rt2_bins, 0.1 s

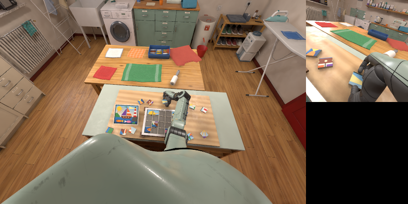R 576 416 18, -29 19 -94, 57 82 0, 28, tips 22 23 129, 22 88 131, 8 52 89, -13 48 79. Base. Head 46 55. Camera 80 52 892, 39 41 -82, 72 -69 0

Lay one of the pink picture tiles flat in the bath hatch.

0 128 128 128 128 128 128 236 128 131 128 128 128 128 128 128 128 128 128 128 128 128 128 128 128
